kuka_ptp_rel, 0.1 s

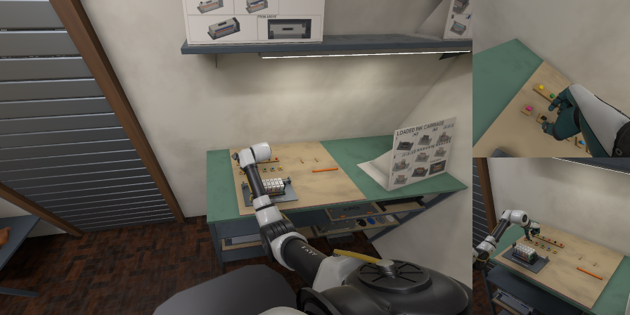R joints 29 3 81 -3 -72 9, 594 -273 50, 0 0 -100, 98 -18 0, 13, tips 15 27 125, 15 66 126, 6 44 74, -10 40 66, -21 39 60. Torso joints 398. Base. Camera 77 -29 665, 69 -22 -69, -31 -95 0

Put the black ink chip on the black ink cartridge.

PTP_REL {A1 -0.12, A2 0.04, A3 -0.46, A4 0.21, A5 0.55, A6 -0.21}
GRIP(11.4)
SET_thumb({thumb_x -0.1, thumb_y 2.5, thumb_z 0.0})
SET_index({index_x 0.1, index_y -3.1, index_z 0.0})
